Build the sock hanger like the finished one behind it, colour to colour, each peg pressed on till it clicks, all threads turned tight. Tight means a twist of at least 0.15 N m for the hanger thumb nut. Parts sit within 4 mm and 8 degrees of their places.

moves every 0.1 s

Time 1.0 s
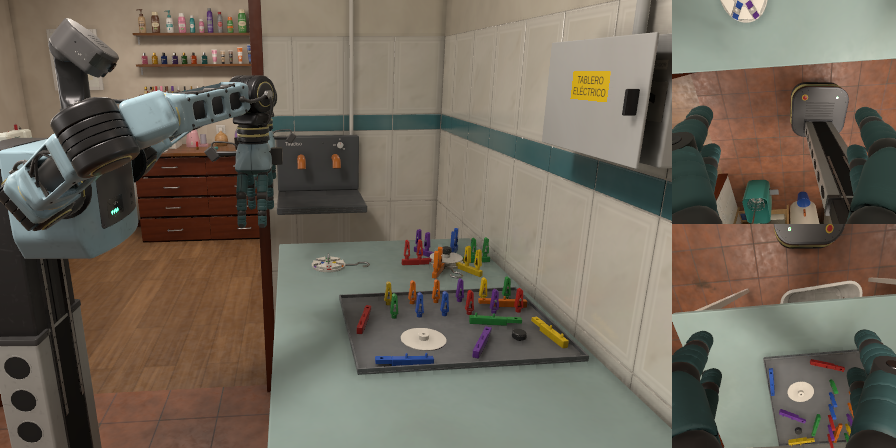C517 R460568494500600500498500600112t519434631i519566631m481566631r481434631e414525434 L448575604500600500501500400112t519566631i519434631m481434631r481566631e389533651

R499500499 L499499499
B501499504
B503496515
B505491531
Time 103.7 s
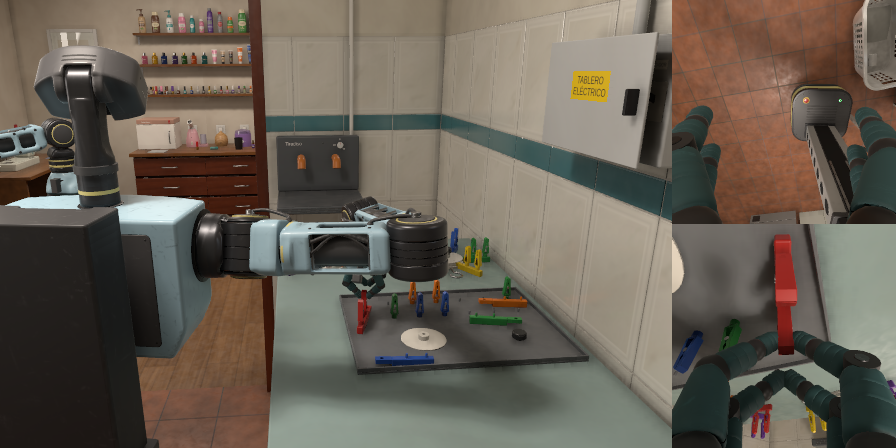C517 R515626533507591541402498522005t518491630i519512630m481505628r481496628e530568437 L341591548500600500600500491112t519566631i519434631m481434631r481566631e289549494

R501515500
R501515501
R501513501t501531479i500456464
hold
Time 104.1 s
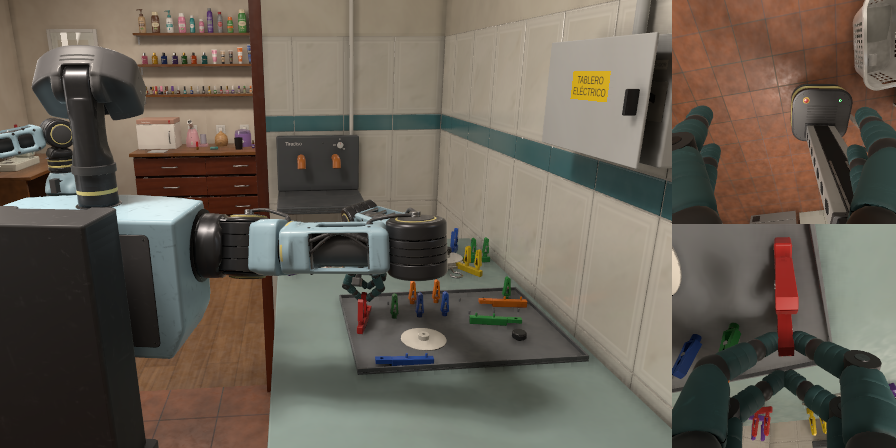C517 R515627533507591541403498522005t518491629i519512630m481505628r481496628e530568438 L341591548500600500600500491112t519566631i519434631m481434631r481566631e289549494

hold
hold
R501508501t500529480i500458466m500465470r500535470
R501503501t500527482i500460469m500468473r500533473
R501494501500499500500t500526484i500461472m500469476r500531476
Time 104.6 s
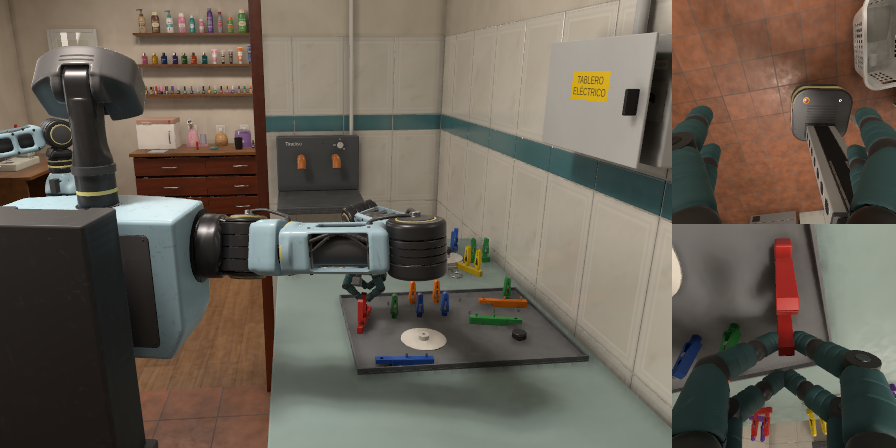C517 R515627533507591540402498522005t518491629i519512630m481505628r481496628e530568438 L341592548500600500600500491112t519566631i519434631m481434631r481566631e289550494

R501483502500497500500t501525486i500463474m500471478r500530478
R499467502501492498500t501524486i500463475m500472479r500529479
R496453503500487496500i500464476m500472480r500528480
R491449510500482494500t500523486m500473480
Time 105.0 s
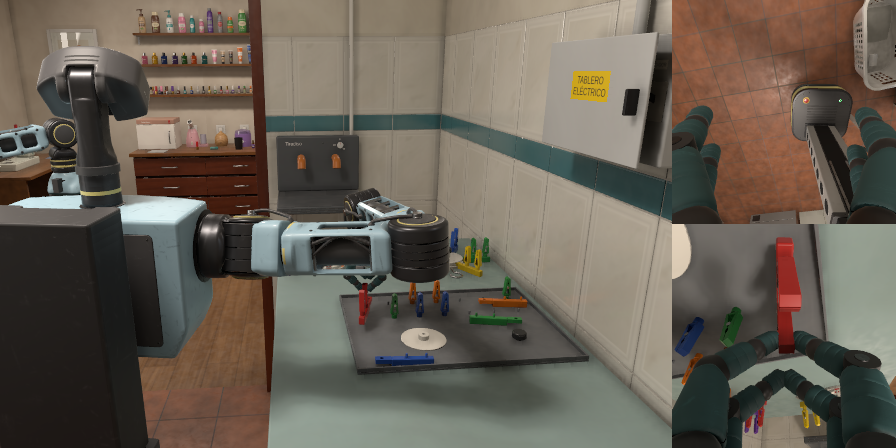C517 R516619534505591540401499515005t519491629i519512630m481505628r481495628e530568437 L342591548500600500600500491112t519566631i519434631m481434631r481566631e289550494

R487452521500480494500t499523487i500465477m500473481r500527481
R483463537500482496500
R479473550500487498500
R476482561500492499500
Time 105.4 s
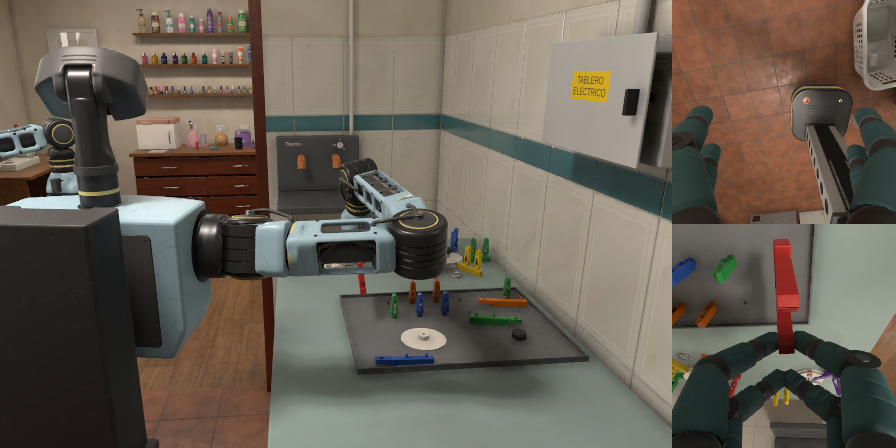C517 R511606544502591540400504495005t518491629i519512630m481505628r481495628e532570450 L341591548500600500600500491112t519566631i519434631m481434631r481566631e289549494

R473488568500496501500e490511579
R471492572t501522488i500466478m500474482r500526482e482507580
R470494573501499502500
R470495573501500502500
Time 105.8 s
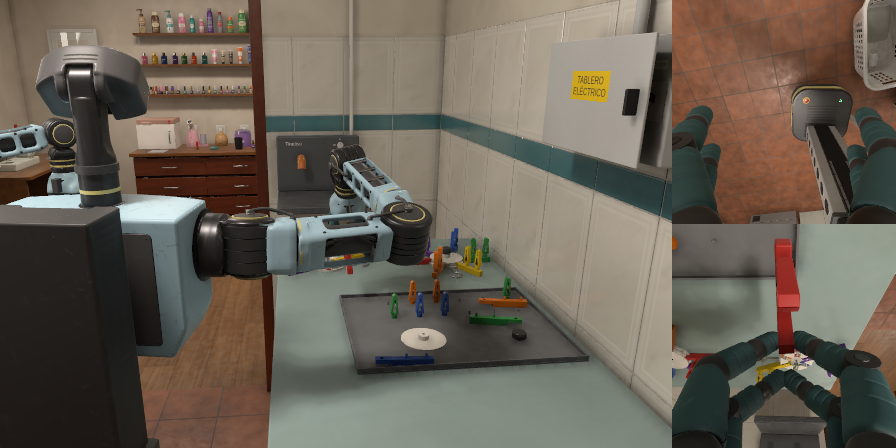C517 R503603568499592539400502491005t519491630i519512630m481505628r481495628e528573476 L342591548500600500600500491112t519566631i519434631m481434631r481566631e288549494

R472494572
R474495565501500502500
R478496556
R483497542
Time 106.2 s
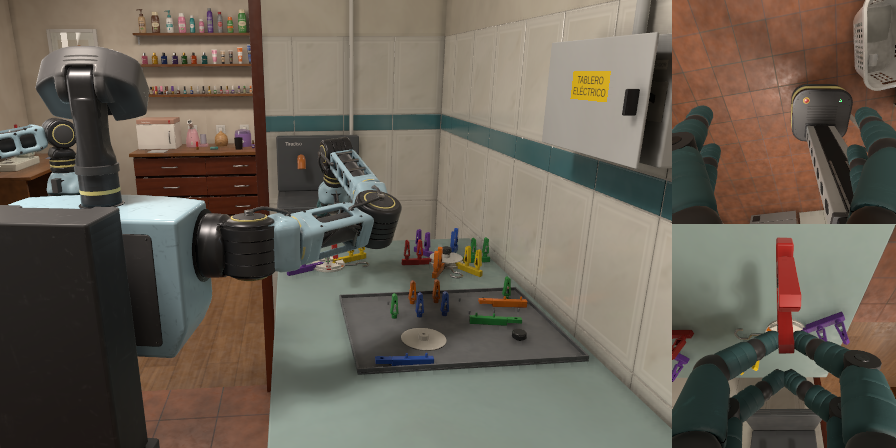C517 R495601590496592539401500490005t519491630i519512630m481505628r481495628e516573497 L341591548500600500600500491112t519566631i519434631m481434631r481566631e288550494

R489498529502501500500
R494498516
hold
hold
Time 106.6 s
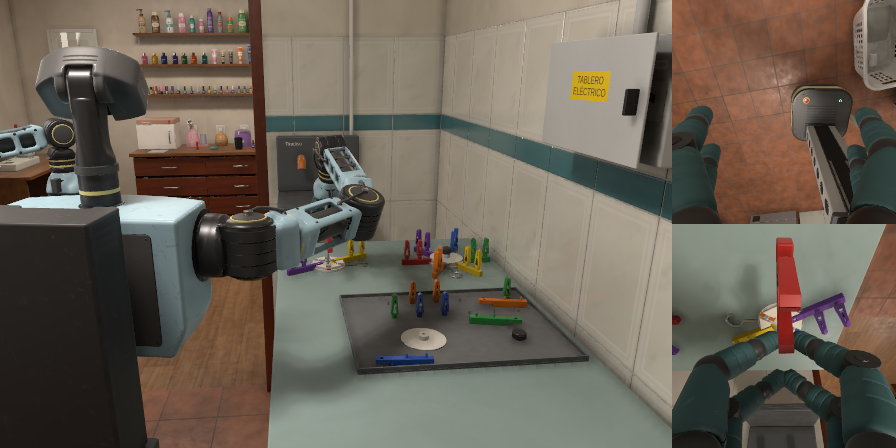C517 R492601598496592540400500491005t519491630i519512630m481505628r481495628e510572503 L341591548500600500600500491112t519566631i519434631m481434631r481566631e288550494

R501500499501500500500
hold
hold
hold
R500501502
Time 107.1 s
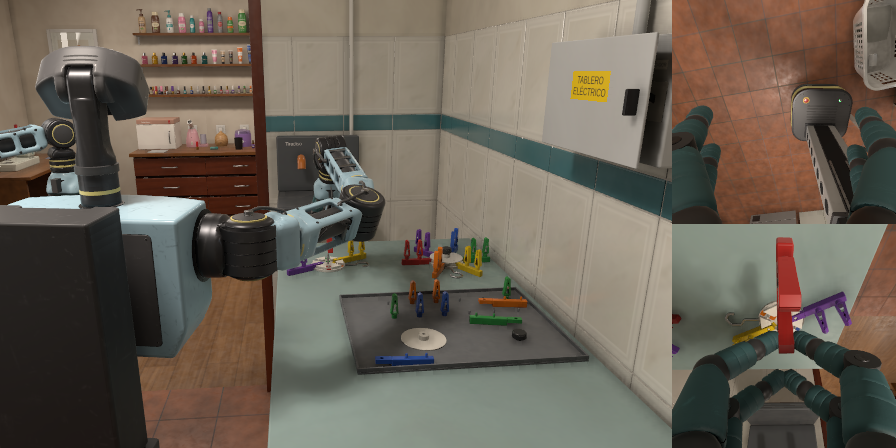C517 R493601598496591541400500490005t519491630i519512630m481505628r481495628e510572503 L341591548500600500600500491112t519566631i519434631m481434631r481566631e288550494

R500504506
R499509513500500501500t499522488i501466478
R499514519i501466478
R499520522500500502500i501466478
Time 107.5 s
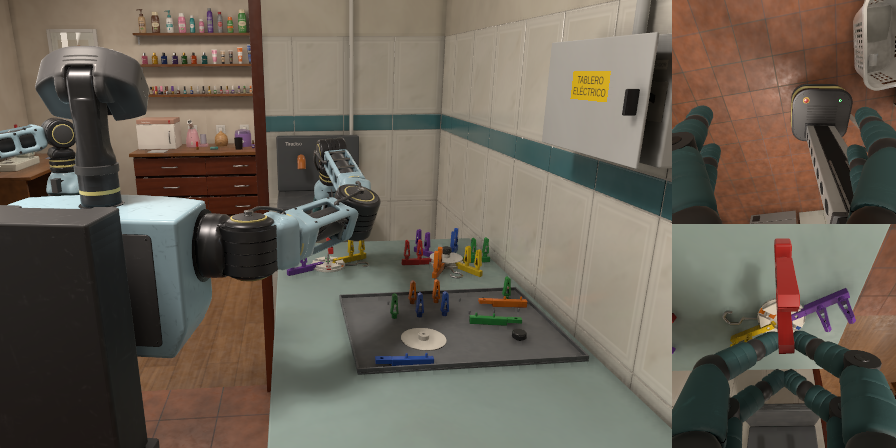C517 R493603602495591540400499490005t518491630i519512630m481505628r481495628e507572506 L341591548500600500600500491112t519566631i519434631m481434631r481566631e288550494

R500525522i501466478
R500530518i501466478
R500534512i501466478
R500536506500500500500i501466478
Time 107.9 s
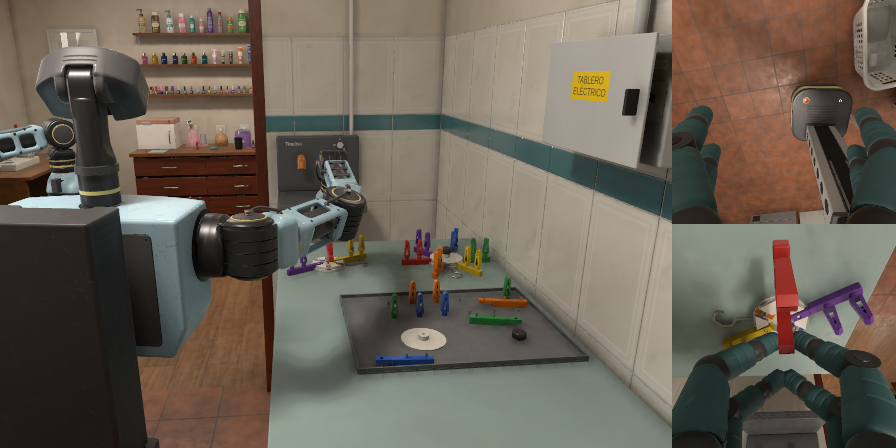C517 R492613609494591540401497490005t518491630i519512630m481505628r481495628e500575511 L341592548500600500600500491112t519566631i519434631m481434631r481566631e288550494

R501534501i501466478
R501528499i501466478
R500520498i501466478
R500511498i501466478
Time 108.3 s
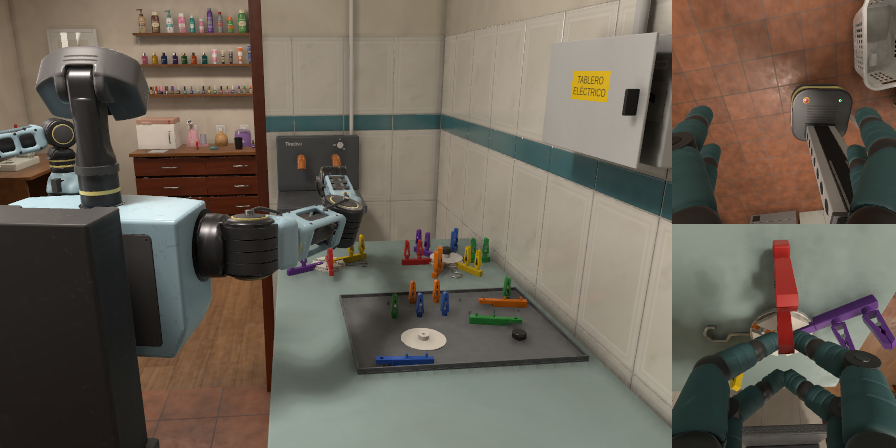C517 R493623609494592540401497490005t518491630i519512630m481505628r481495628e500579511 L341591548500600500600500491112t519566631i519434631m481434631r481566631e288550494

Ri501466478
Ri501466478
R500500498i501466478
Ri501466478
Ri501466478
Ri501466478
Ri501466478
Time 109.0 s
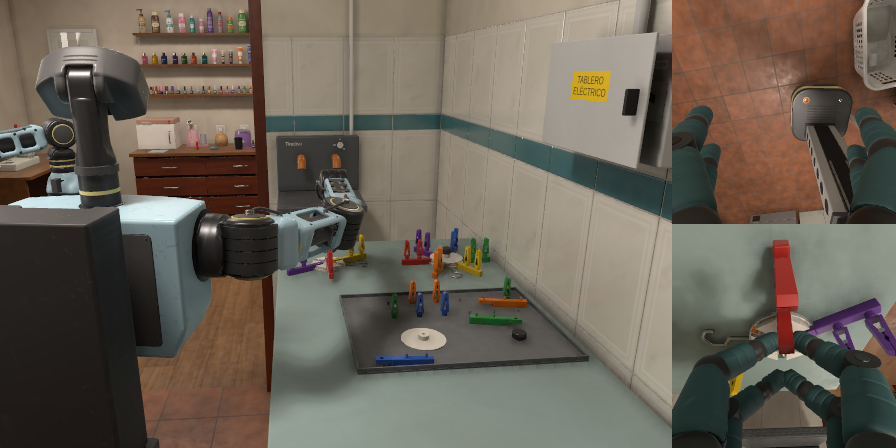C517 R493624609494591540401497490005t518491630i519512630m481505628r481495628e500579510 L341591548500600500600500491112t519566631i519434631m481434631r481566631e288550494

R500500499500501500500
R500502499500503501500
R500504499499504501500
R500505499
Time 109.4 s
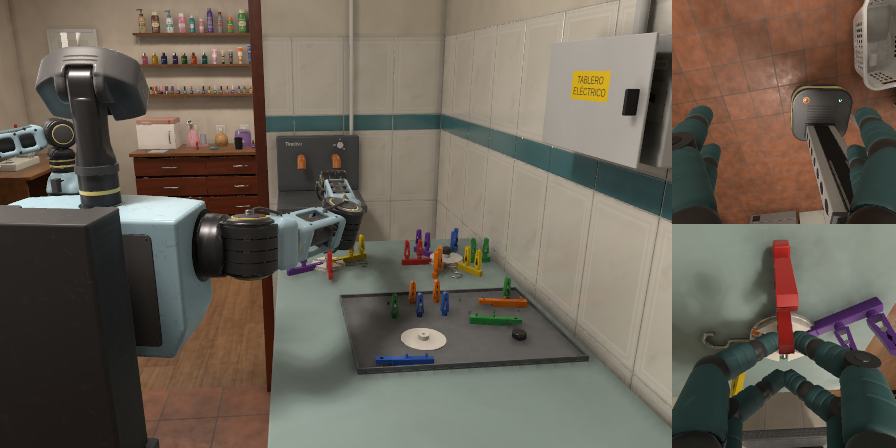C517 R493625609494592540400496493005t518491630i519512630m481505628r481495628e499580511 L341591548500600500600500491112t519566631i519434631m481434631r481566631e288550494

R500506499499502500500
R499507499500502500500
R499507498500503500500
R499506498500504500500
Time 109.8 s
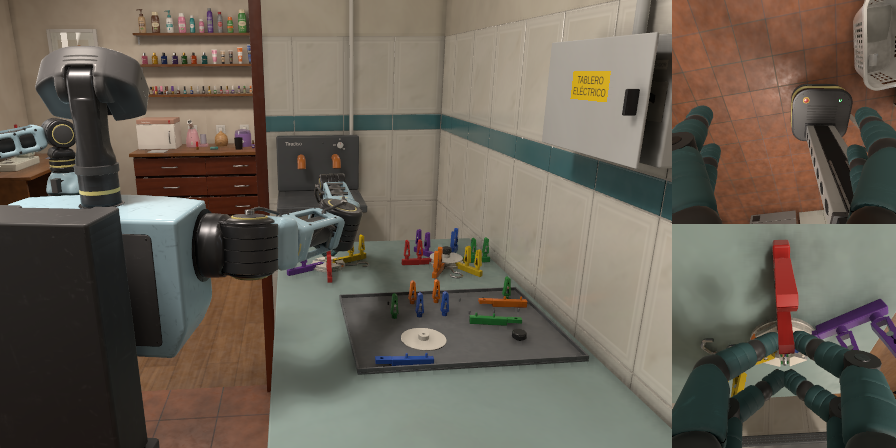C517 R492628610495592539400496496005t518491630i519512630m481505628r481495628e499580511 L341591548500600500600500491112t519566631i519434631m481434631r481566631e288550494

R499504498500504500500
hold
hold
hold
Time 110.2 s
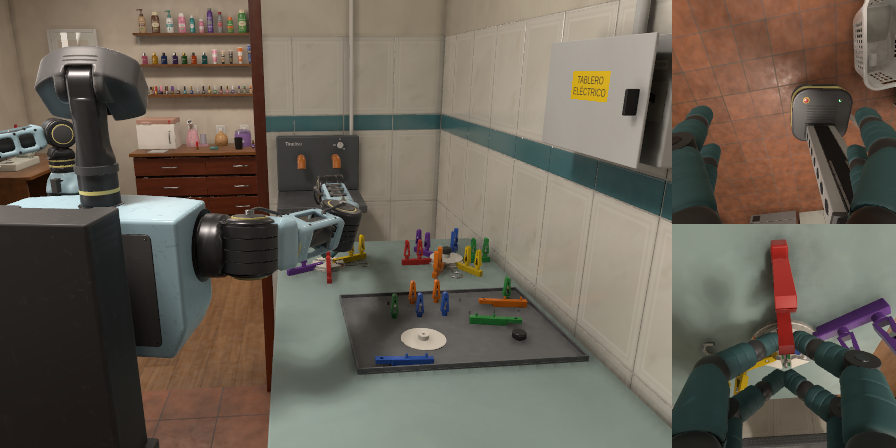C517 R492628609496592539400497499005t518491630i519512630m481505628r481495628e499581511 L341591548500600500600500491112t519566631i519434631m481434631r481566631e288550494

hold
Rt501517491i501473485m500480487r500520487
Rt500506497i500490496m500493496r500507496
Rt500499500i500501500m500501500r500499500
Rt500497500i500503500m500503500r500497500
Rt500495500i500505500m500505500r500495500
Rt500491500i500508500m500509501r500490501
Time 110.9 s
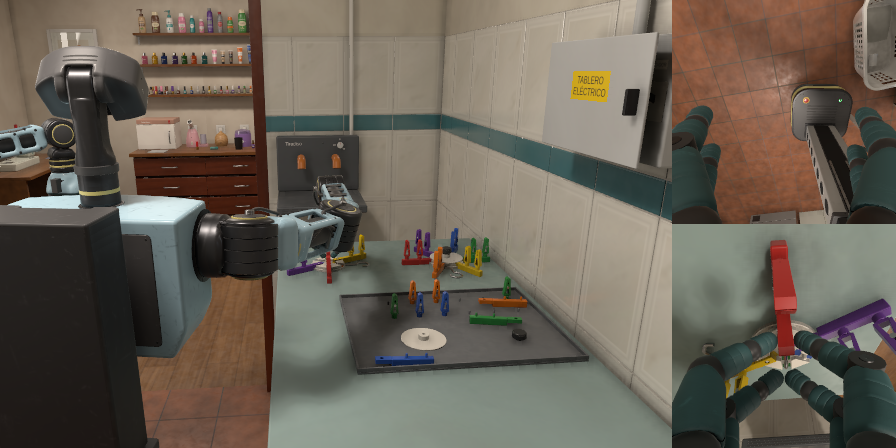C517 R492629609496592539400496499014t518486630i519517630m481509628r481491628e499581511 L341592548500600500600500491112t519566631i519434631m481434631r481566631e288550494

Rt501492501i500506500m500510502r500490502
Ri500503500m500509502r500491502
Rm500506502
hold
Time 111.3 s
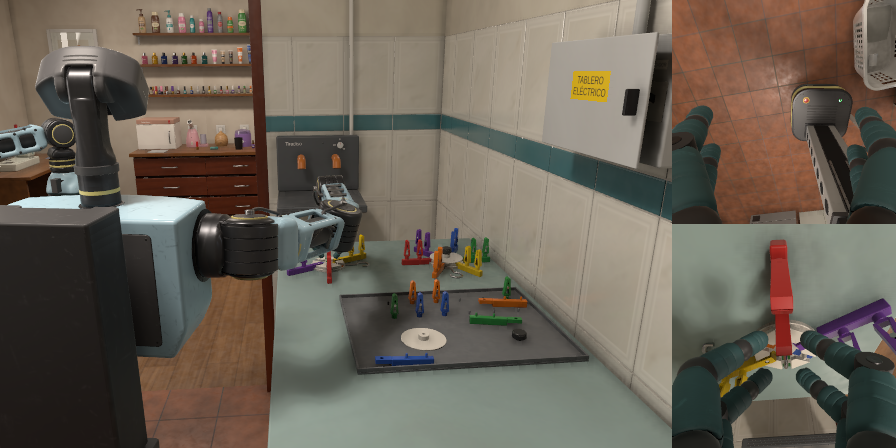C517 R492628609496592539400496499025t519480631i519521631m481519631r481481630e499581511 L341591548500600500600500491112t519566631i519434631m481434631r481566631e288550494

Rm500502501r500498501
R500496499
R500492498
R501486497500499499500
R504480493500497499500
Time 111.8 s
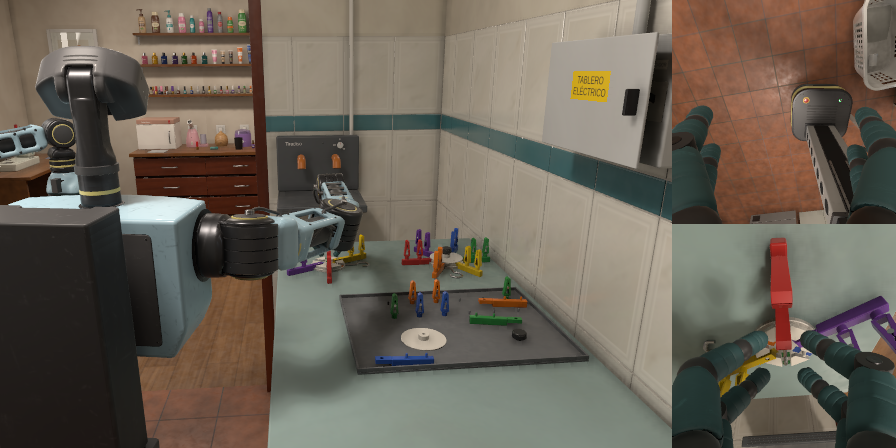C517 R492627610496592539400496499025t519480631i519521631m481520631r481480631e499580511 L341591548500600500600500491112t519566631i519434631m481434631r481566631e288550494

R509477486499492496500
R516476478497486494500
R525481467495479491500
R532487457494472489500
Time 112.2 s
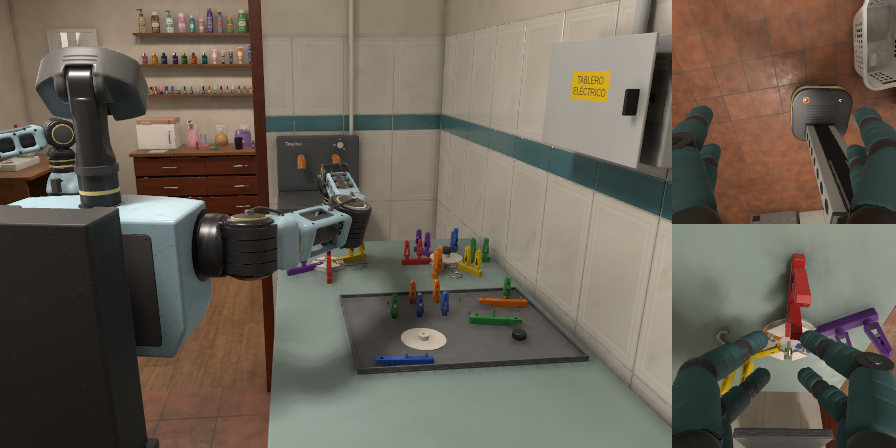C517 R496619604497593537401502486026t519480631i519521631m481520631r481480631e505577507 L341591548500600500600500491112t519566631i519434631m481434631r481566631e288550494

R539494448493466488500
R542498443491462487500
R545501439491460487500
R545502438490459488500
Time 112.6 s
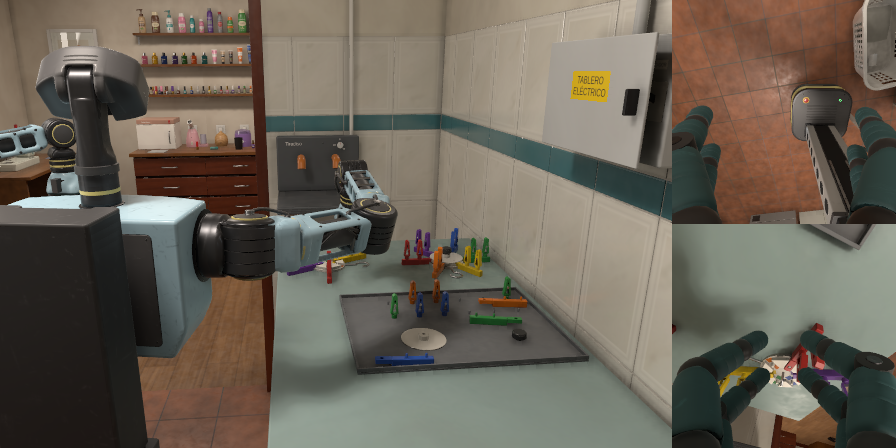C517 R509618586498596528415513448026t519480631i519521631m481520631r481480631e517577495 L341591548500600500600500491112t519566631i519434631m481434631r481566631e288550494

R546502437490459489500
R547502436490458490500
R548502435490458492500
R548502435489458493500
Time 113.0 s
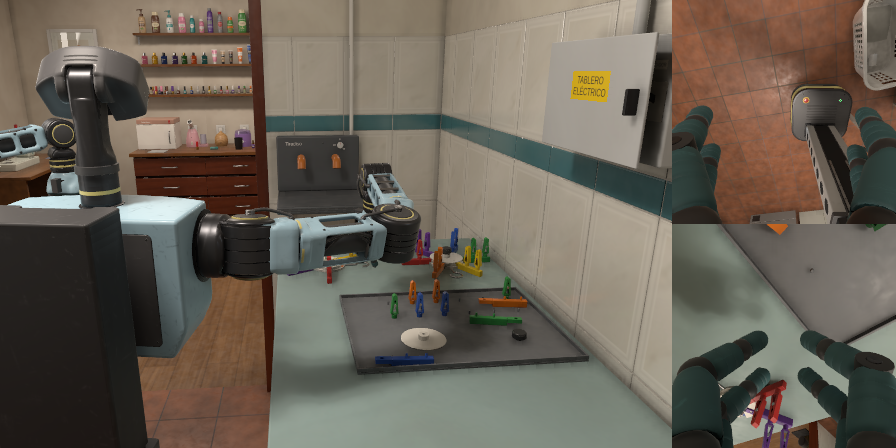C517 R523619565499599517449514415026t519480631i519521631m481520631r481480631e526576480 L341591548500600500600500491112t519566631i519434631m481434631r481566631e288550494

R547503437489459494500
R545504440490461495500
R539506448491466497500
R532506457493473498500
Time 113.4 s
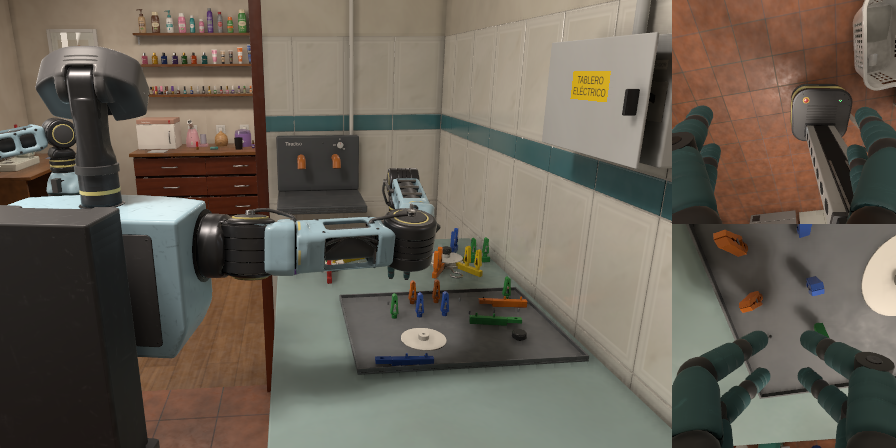C517 R538620545500600506491506401026t519480631i519521631m481520631r481480631e530574466 L342591548500600500600500491112t519566631i519434631m481434631r481566631e288550494

R522507470495481499500
R514506481496488499500
R507504490
hold
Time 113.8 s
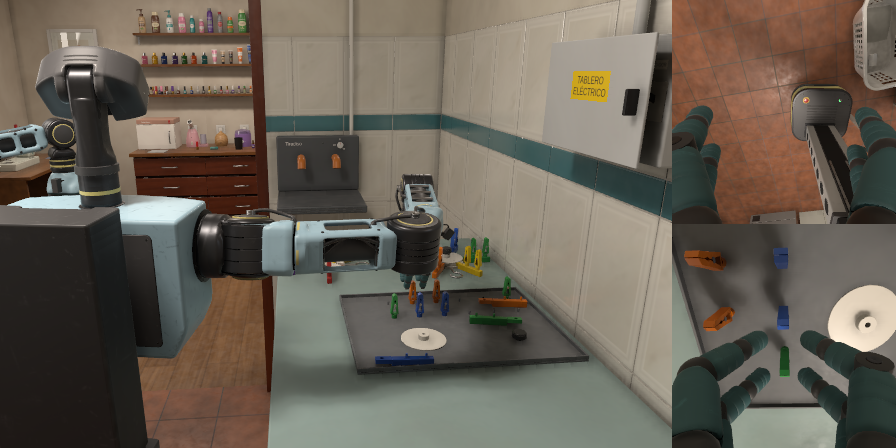C517 R544622538500600501509501400026t519480631i519521631m481520631r481480631e531574462 L342591548500600500600500491112t519566631i519434631m481434631r481566631e289550494

hold
hold
R499505499500499500500
R499512500
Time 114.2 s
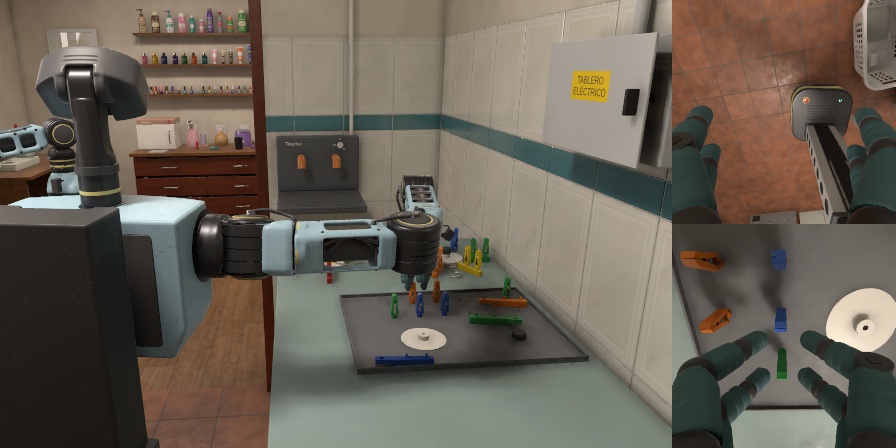C517 R544623537500600500510500401026t519480631i519521631m481520631r481480631e531574462 L341591548500600500600500491112t519566631i519434631m481434631r481566631e289550494

R499520501
R499525501500499500500t500504500i500496500m500495500r500505500
R499523500
R499518499m500495500r500505500
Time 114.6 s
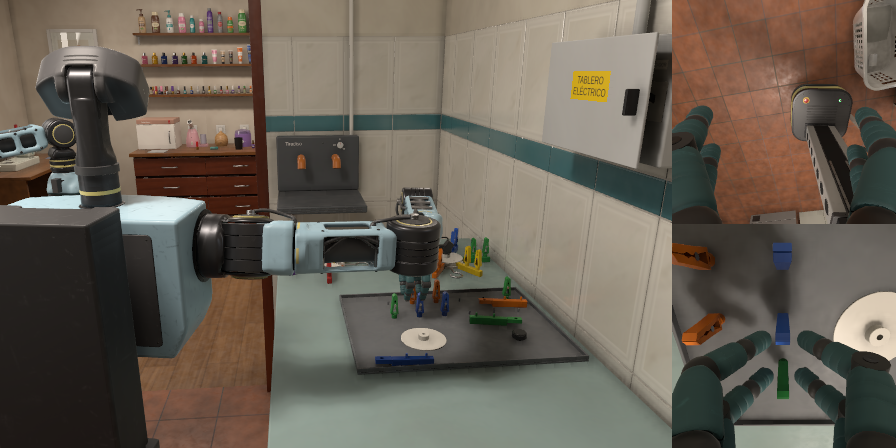C517 R544631538500600500511500401019t519483631i519518630m481516631r481483631e531575462 L342591548500600500600500491112t519566631i519434631m481434631r481566631e288550494

R499510499t500504501i500496501m500495500r500505500
Rt500504501m500495500r500505500
Rt500505500i500496500m500495500r500505500
Rt500505500i500495500
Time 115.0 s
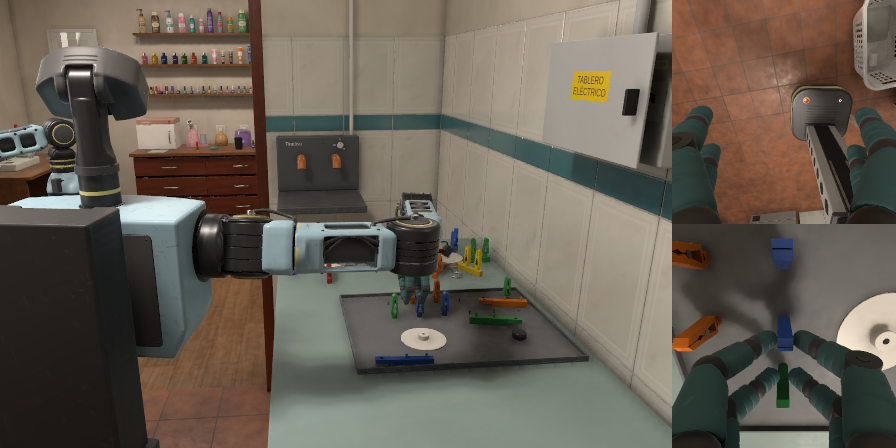C517 R544633538500600500511500401011t519488631i519515631m481511631r481489631e531575462 L342591548500600500600500491112t519566631i519434631m481434631r481566631e288550494

Rt500502499i500498499
Rt500510495i500484493m500485493r500515493
Rt500519490i500472484m500474484r500526484
Rt500521488i500468480m500472481r500528481
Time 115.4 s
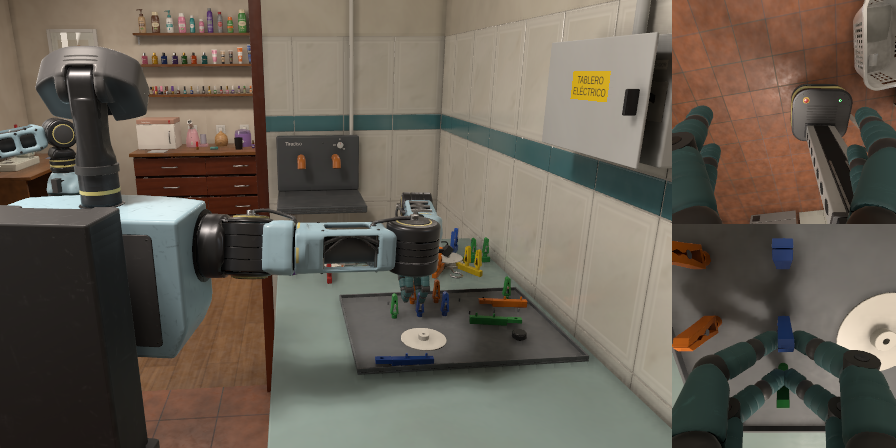C517 R544633538500600500511500401006t519490630i519512630m481505629r481495629e531575462 L342591548500600500600500491112t519566631i519434631m481434631r481566631e288550494

Rt500521488i500467479m500472481r500528481
Rt500522487i500465477m500471479r500529479
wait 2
R499496499i500465476
R499492499
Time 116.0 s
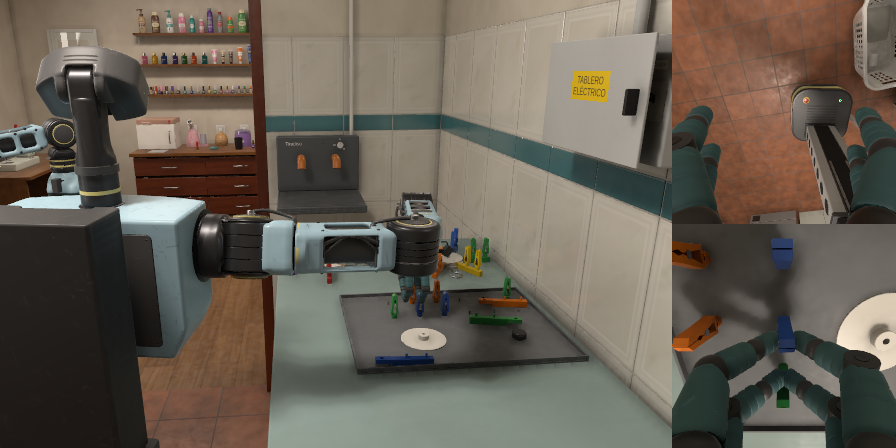C517 R544633538500600500511500401005t519491629i519512630m481505629r481495629e531575462 L342591548500600500600500491112t519566631i519434631m481434631r481566631e288550494

R499485499
R499479498
R499474494
R500474487
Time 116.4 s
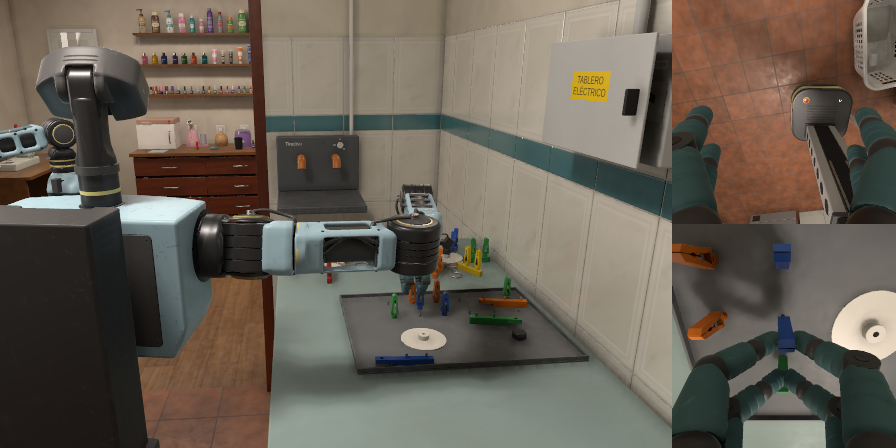C517 R544627537500600500511500401005t519491629i519512630m481505629r481495629e531575461 L342591548500600500600500491112t519566631i519434631m481434631r481566631e288550494

R500478476
R501484463500501500500
R501490449500502500500
R502495438500503500500e498487440
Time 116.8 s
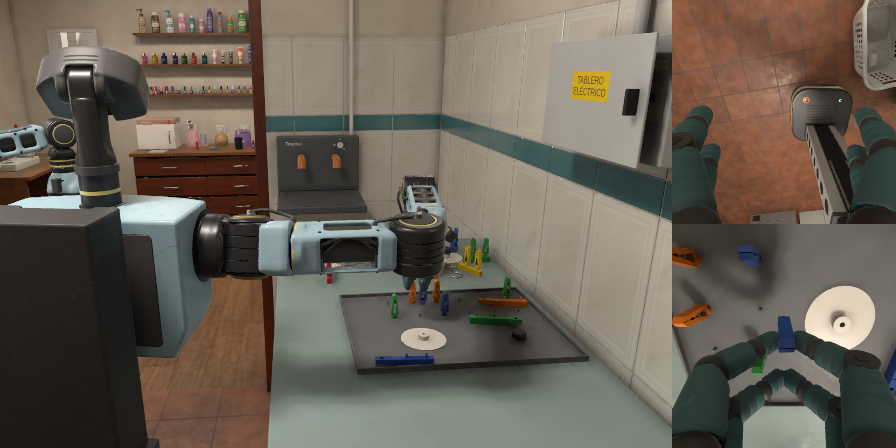C517 R544621528500600501510501401005t519491629i519512630m481505629r481495629e532571451 L342591548500600500600500491112t519566631i519434631m481434631r481566631e288550494

R502498430e492487434
R502500426499503500500e486488431
R501500424499503500500e480489433
R501500425499503501500e474489434
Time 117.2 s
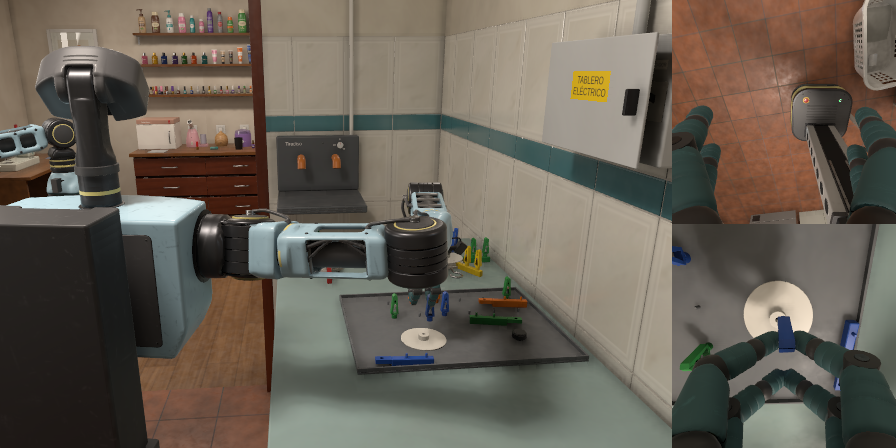C517 R544621505501600501507501400005t519491629i519512630m481505629r481495629e527567429 L342591548500600500600500491112t519566631i519434631m481434631r481566631e289549494

R501501431e472492442
R501501439499502501500t500521489i500464476e472495451
R501502452
R501503465
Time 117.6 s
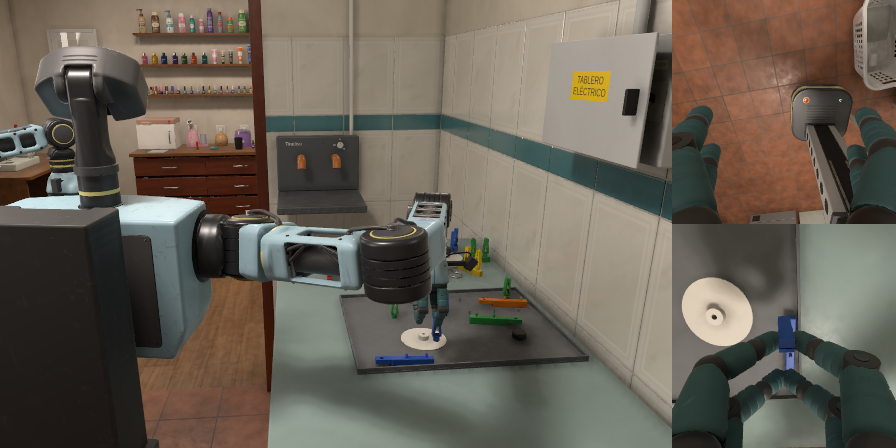C517 R544621484501600501505501400005t519491629i519512630m481505629r481495629e518565412 L341591548500600500600500491112t519566631i519434631m481434631r481566631e289549494

R500504478500501500500
R500503488
R500502495
hold
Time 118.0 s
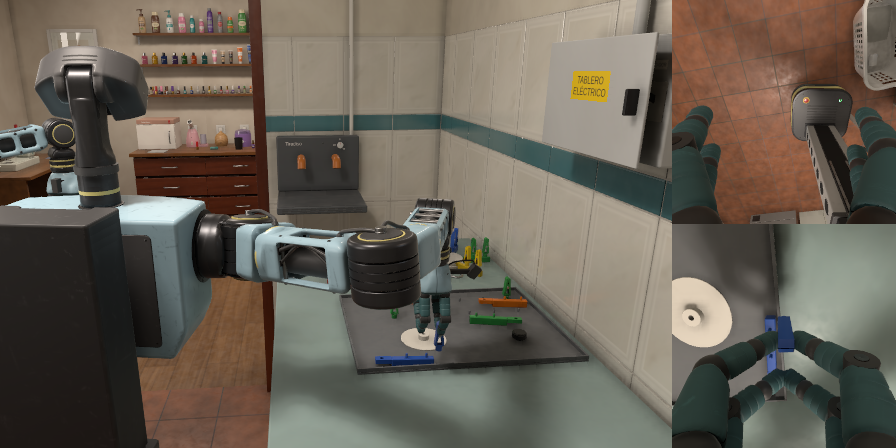C517 R544622479501600501504501400005t519491630i519512630m481505629r481495629e514565408 L341591548500600500600500491112t519566631i519434631m481434631r481566631e289549494

hold
hold
R497500499499501500500
R495500500
R493500500500501500500
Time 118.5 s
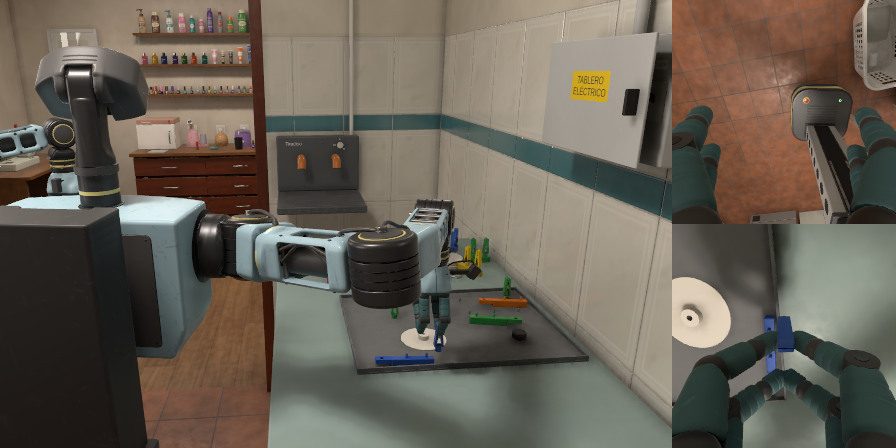C517 R543623479501600500503500400005t519491630i519512630m481505629r481495629e515564408 L342591548500600500600500491112t519566631i519434631m481434631r481566631e289549494

R492500500
hold
R497500499500501500500
hold
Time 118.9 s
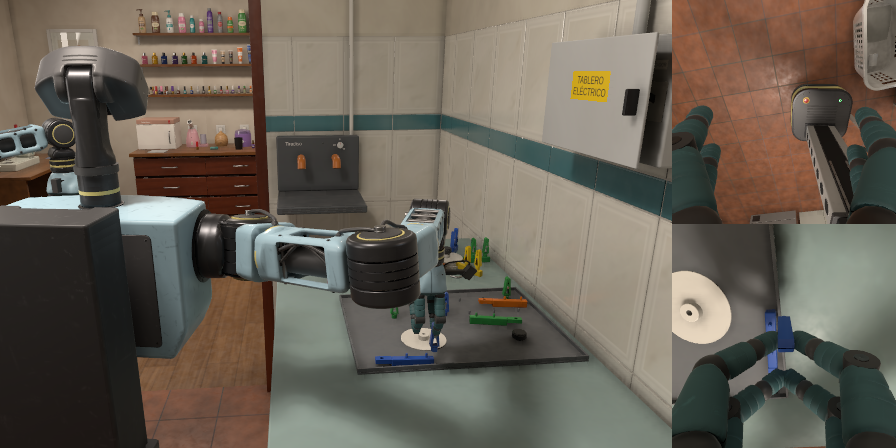C517 R542623479501600500503500400005t519491630i519512630m481505629r481495629e514564408 L341591548500600500600500491112t519566631i519434631m481434631r481566631e289549494

hold
hold
R497501503499500501500t500525485i500460469m500467473r500533473
R495503507499499501500t500528482i500457463m500463467r500537467
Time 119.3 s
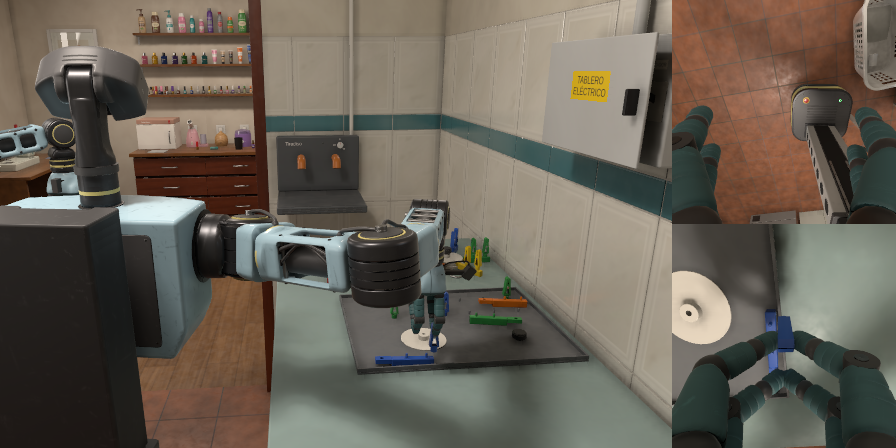C517 R541623480500600499502499400005t519491630i519512630m481505628r481495629e515564408 L341591548500600500600500491112t519566631i519434631m481434631r481566631e289549494

R493506511498499501500t500529481i500456461m500463465r500538465
R492509513497499501500
R494510511m500463465
R496511507499499501500
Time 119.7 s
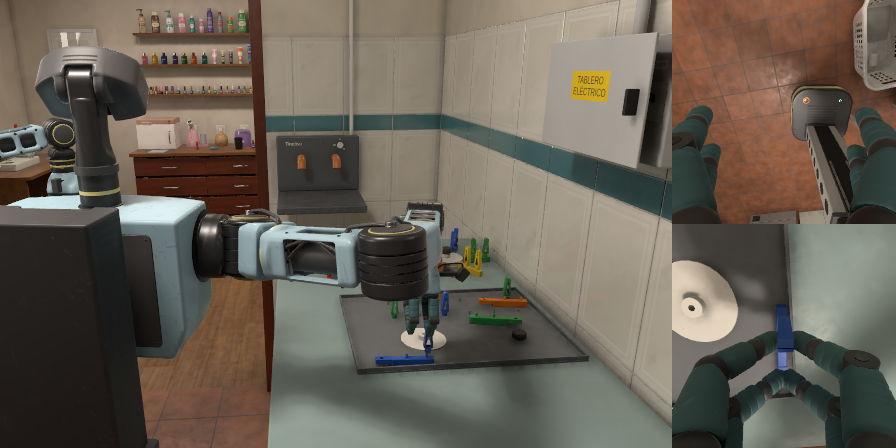C517 R539626484499600497503497400005t519491630i519512630m481504628r481495629e518564412 L342591548500600500600500491112t519566631i519434631m481434631r481566631e289549494

R498511502
R499511500
R499512499
R500513499
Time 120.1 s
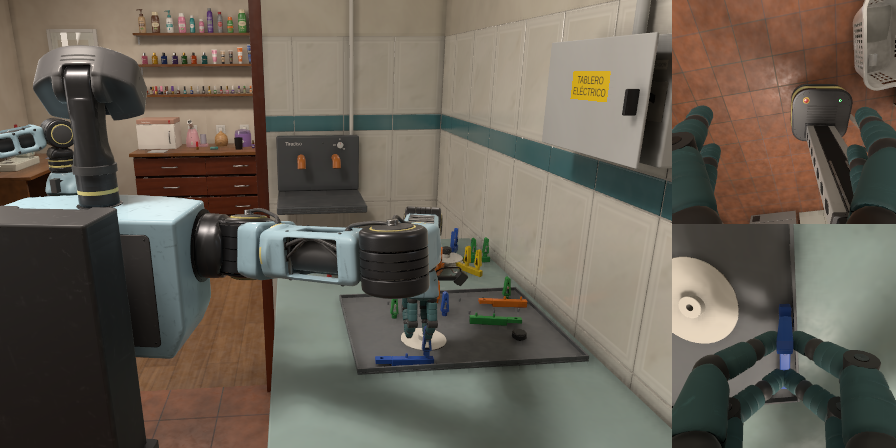C517 R539628484499600497504497400005t519491630i519511630m481504628r481495629e519564413 L341591548500600500600500491112t519566631i519434631m481434631r481566631e289549494

R501514499
R502514499t500530479i500457464
hold
hold
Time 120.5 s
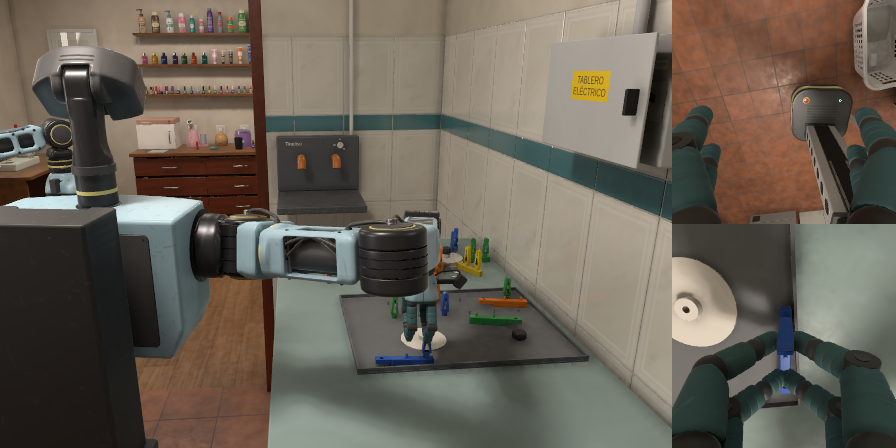C517 R539630484500600497504497400005t519491629i519512629m481504628r481495629e519564414 L341592548500600500600500491112t519566631i519434631m481434631r481566631e289549494

hold
hold
hold
R501507500t500516492i500474486m500478486r500522486e501504501
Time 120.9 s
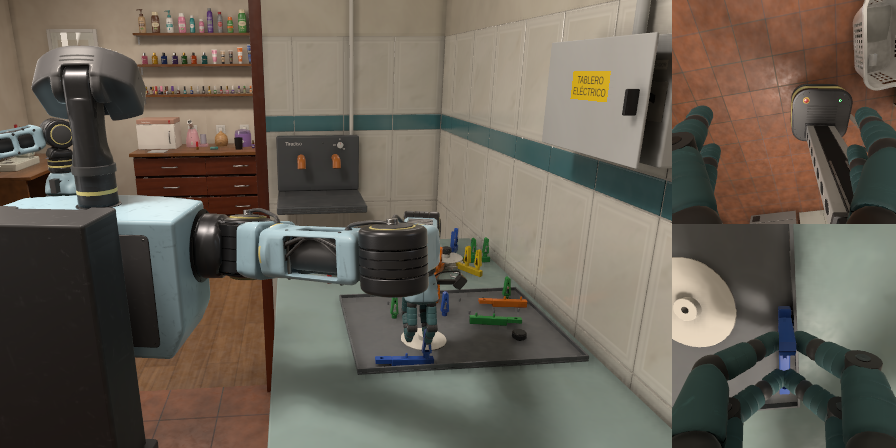C517 R539630484500600497504497400005t519492628i519513630m481504628r481495629e519564414 L341592548500600500600500491112t519566631i519434631m481434631r481566631e289549494

R501505500t500499500i500499500m500501500r500501500e501506500
R501504500t500497500i500501500m500502500r500498500e501504501
R501502499t500495501i500503500m500504500r500496500
R501497499t500492501i500506500m500509500r500490500
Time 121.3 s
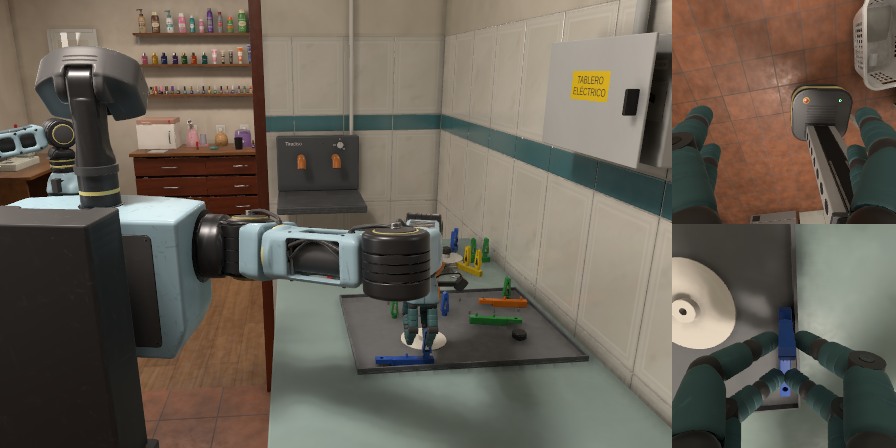C517 R539631485499600496504497400012t519488629i519516630m481508629r481492629e519565414 L342591548500600500600500491112t519566631i519434631m481434631r481566631e289550494

R500490499t500490502i500508500m500511501r500489501
R499482499t500494502i500504501m500510502r500490502
R499475499i500501501
R500470499t500499501m500504501
